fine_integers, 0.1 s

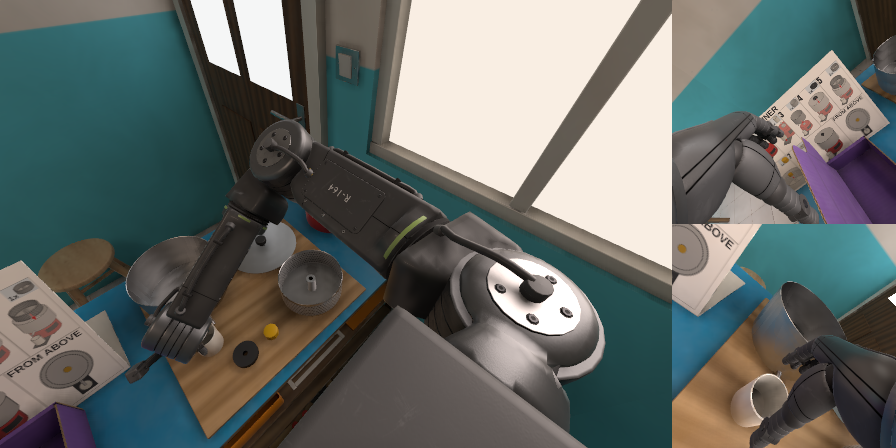R 472 -17 100, 0 0 -100, 99 -16 0, 81, tips 13 -9 104, 18 84 106, 3 87 105, -10 88 102, -24 87 86. L 451 347 363, 0 0 -100, -100 0 0, 81, tips 13 10 103, 18 -89 104, 3 -90 105, -11 -90 102, -24 -88 86. Base. Head -47 47. Camera 108 -56 666, 46 -50 -73, -73 -68 0
47220,-1679,10025,23947,20330,-87,8060,1254,-901,10373,1752,8391,10586,333,8717,10524,-1049,8787,10221,-2362,8679,8638,45073,34731,36338,22194,-22194,-8,8060,1263,1037,10329,1774,-8906,10425,335,-8955,10525,-1054,-9012,10210,-2366,-8788,8574,0,0,0,-8210,8197

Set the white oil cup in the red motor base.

47206,-1754,8565,23947,20326,-91,7414,1254,-501,10473,1752,8291,10586,333,8216,10524,-1049,8287,10221,-2362,8479,8738,45089,34735,36330,22204,-22205,-8,8060,1263,1037,10329,1774,-8906,10425,335,-8955,10524,-1054,-9012,10210,-2366,-8788,8574,12,3,3,-8204,8197
